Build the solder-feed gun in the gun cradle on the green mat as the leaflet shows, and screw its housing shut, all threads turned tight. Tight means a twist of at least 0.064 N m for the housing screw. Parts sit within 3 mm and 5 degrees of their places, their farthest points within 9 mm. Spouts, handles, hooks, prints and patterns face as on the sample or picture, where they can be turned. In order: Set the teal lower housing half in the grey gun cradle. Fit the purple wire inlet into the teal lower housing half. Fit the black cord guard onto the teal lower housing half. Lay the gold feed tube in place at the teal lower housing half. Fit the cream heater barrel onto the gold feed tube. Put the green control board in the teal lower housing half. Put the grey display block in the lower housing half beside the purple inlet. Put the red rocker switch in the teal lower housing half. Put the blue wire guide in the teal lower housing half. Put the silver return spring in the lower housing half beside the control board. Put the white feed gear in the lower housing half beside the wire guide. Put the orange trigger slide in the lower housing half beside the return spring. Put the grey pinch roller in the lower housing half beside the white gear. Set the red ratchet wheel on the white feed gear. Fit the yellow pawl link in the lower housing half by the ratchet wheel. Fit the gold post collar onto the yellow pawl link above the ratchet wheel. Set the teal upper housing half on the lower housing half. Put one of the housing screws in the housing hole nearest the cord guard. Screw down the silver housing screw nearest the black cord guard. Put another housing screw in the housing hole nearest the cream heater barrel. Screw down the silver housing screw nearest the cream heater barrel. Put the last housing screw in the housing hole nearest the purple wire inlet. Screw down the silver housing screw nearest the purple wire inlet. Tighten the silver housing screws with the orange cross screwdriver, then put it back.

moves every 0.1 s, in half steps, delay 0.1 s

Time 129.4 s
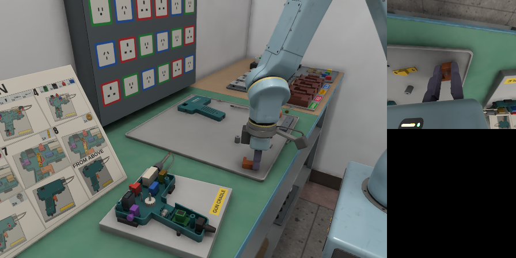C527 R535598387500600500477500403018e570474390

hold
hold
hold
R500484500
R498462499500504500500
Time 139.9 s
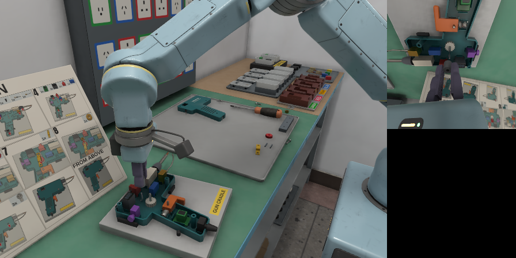C527 R470584351499600501491501400014e539497377

hold
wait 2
R500506500
R501516498500498500500
R501524498
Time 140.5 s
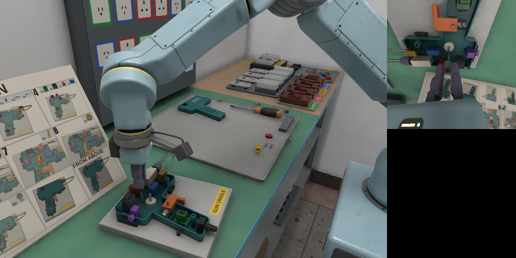C527 R470586351500600501492501400014e538497377

R501528498
R500526500
R500524500
R500520500
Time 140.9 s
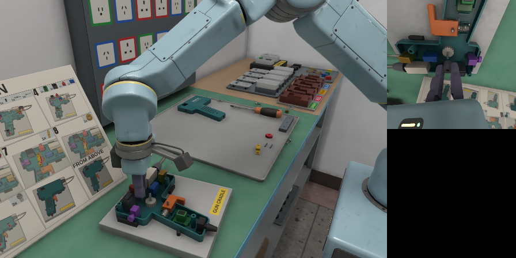C527 R470591351499600501492501400014e536500377

R500516500
hold
hold
hold
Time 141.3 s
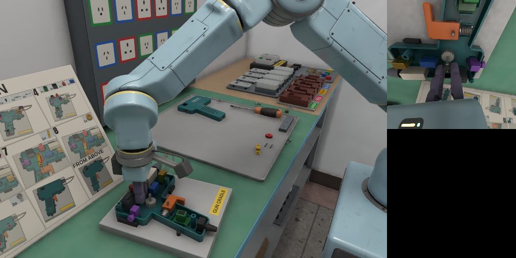C527 R470593351499600501492501400014e536500377

R500500500500500500510
R500500500498500499505
hold
R500500500500500500500
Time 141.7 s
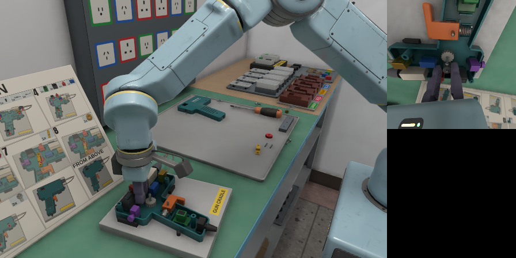C527 R470593351500600500492500400019e536501378

hold
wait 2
R500498500
R501494498
R501480498
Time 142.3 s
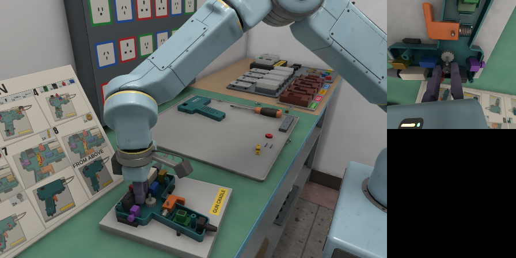C527 R470593351500600500492500400019e536500377

R505464503
R526452526
R553450549500502500514
R573468567500506500500e562442545
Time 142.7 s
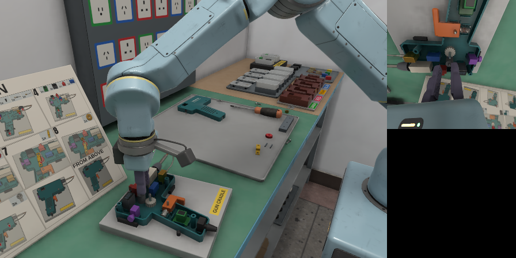C527 R474585354499600500492500400019e543492380

R585488576500510500500
R590500582500512500500
R591500580500512500500
R592500584501514498500
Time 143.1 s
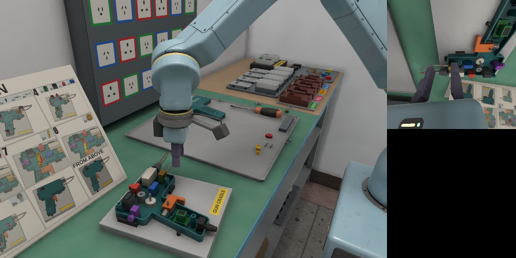C527 R492582371499600500485500401033e558481389

R590498584501514498500
R589500579500512500500
R592500582500512500500
R592500582501512498500
